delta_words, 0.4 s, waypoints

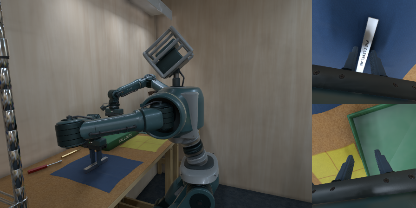R -269 313 1153, -2 100 -4, -90 0 44, 50. L -301 409 869, 0 100 0, -90 0 44, 29. Base. Camera 434, 0 14 99, 100 2 0

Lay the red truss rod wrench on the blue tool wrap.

R right 0 tipaway 0 L left 68 up 47 near 2 ccw 1 open 10 B500500500
